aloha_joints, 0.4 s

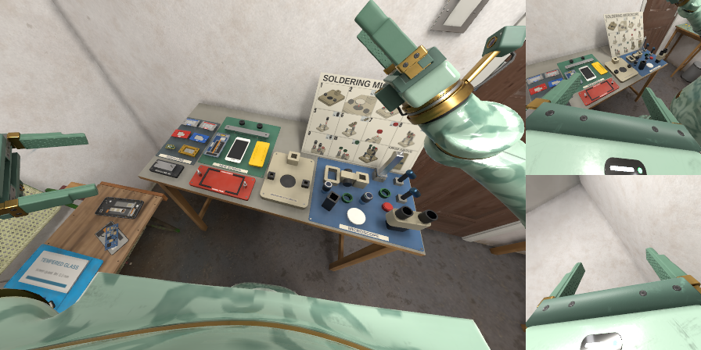R joints 49 55 -39 132 -44 -7 -35, 473 -106 1243, 50 75 43, 85 -35 -39, 110. L joints -27 39 68 141 -89 92 -68, 301 331 1097, 60 -70 -38, -78 -62 -10, 110. Torso joints 305. Base. Camera 150 8 1329, 56 6 -82, 11 -99 0
[-0.468, 0.679, 1.184, 2.461, -1.549, 1.598, -1.181, 1.00, 0.857, 0.959, -0.677, 2.308, -0.761, -0.126, -0.609, 1.00, 0.305, 0.000, 0.000, 0.000]

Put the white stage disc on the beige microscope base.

[-0.469, 0.677, 1.180, 2.461, -1.551, 1.596, -1.184, 1.00, 0.673, 0.990, -0.705, 2.338, -0.220, -0.720, -0.969, 1.00, 0.306, 0.000, 0.000, 0.000]
